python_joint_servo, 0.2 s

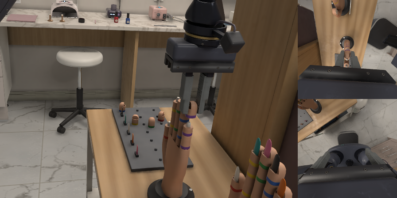R joints -39 15 22 78 -16 106 59, 287 -2 443, 0 0 -100, 0 -100 0, 110. L joints -4 35 3 69 -22 79 -55, 555 226 239, 0 0 -100, -92 -40 0, 18. Torso joints 507. Camera 552 -333 493, -12 90 -41, 98 18 9
right.servo_j([-0.673, 0.269, 0.388, 1.353, -0.278, 1.842, 1.031])
right.gripper.move(0.110)
left.servo_j([-0.068, 0.611, 0.052, 1.207, -0.388, 1.383, -0.960])
left.gripper.move(0.018)
torso.move(0.507)

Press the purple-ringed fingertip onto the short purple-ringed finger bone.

left.servo_j([-0.059, 0.612, 0.050, 1.237, -0.389, 1.342, -0.958])
left.gripper.move(0.000)
